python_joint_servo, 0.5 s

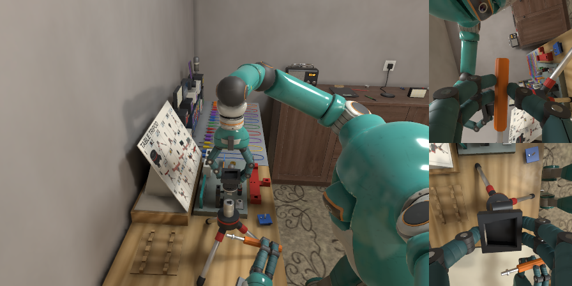R joints 130 42 -76 90 -67 96 78, 453 3 305, -3 -2 -100, -100 0 3, 45, tips 0 -31 144, 12 31 146, -12 31 146. L joints 67 85 -74 106 9 71 36, 362 161 208, -25 -96 10, 28 -17 -94, 11, tips 0 15 145, 12 -12 145, -12 -12 146. Torso joints 416. Base. Camera 453 655 747, 6 -88 -47, -100 -8 1
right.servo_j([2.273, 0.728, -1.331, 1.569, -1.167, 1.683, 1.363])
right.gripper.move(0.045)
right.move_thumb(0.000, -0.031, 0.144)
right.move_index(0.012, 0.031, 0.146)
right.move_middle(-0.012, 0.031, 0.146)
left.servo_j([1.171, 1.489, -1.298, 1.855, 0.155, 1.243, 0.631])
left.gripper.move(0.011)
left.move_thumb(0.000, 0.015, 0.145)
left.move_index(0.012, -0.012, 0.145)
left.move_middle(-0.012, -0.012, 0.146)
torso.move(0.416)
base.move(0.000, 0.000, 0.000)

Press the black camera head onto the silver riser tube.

right.servo_j([2.244, 0.726, -1.345, 1.596, -1.192, 1.654, 1.375])
right.gripper.move(0.031)
right.move_thumb(0.000, 0.004, 0.129)
right.move_index(0.012, 0.001, 0.137)
right.move_middle(-0.012, 0.002, 0.137)
left.gripper.move(0.000)
left.move_thumb(0.000, -0.017, 0.126)
left.move_index(0.012, 0.013, 0.132)
left.move_middle(-0.012, 0.017, 0.129)
